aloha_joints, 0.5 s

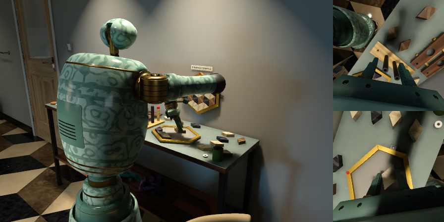R joints 101 21 -107 117 -148 117 115, 439 -114 828, 21 -31 -93, -84 -54 -1, 37. L joints 108 52 -95 132 124 -105 49, 396 191 907, 1 -1 -100, 89 46 0, 56. Torso joints 235. Base. Camera -585 -864 1305, 74 61 -29, 64 -77 0
[1.877, 0.909, -1.658, 2.298, 2.167, -1.829, 0.864, 0.51, 1.768, 0.372, -1.859, 2.035, -2.584, 2.040, 2.015, 0.34, 0.235, 0.000, 0.000, 0.000]

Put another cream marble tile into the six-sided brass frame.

[1.666, 1.188, -1.698, 2.408, 1.888, -1.735, 0.655, 0.51, 1.770, 0.307, -1.891, 2.107, -2.562, 2.065, 2.185, 0.25, 0.235, 0.000, 0.000, 0.000]
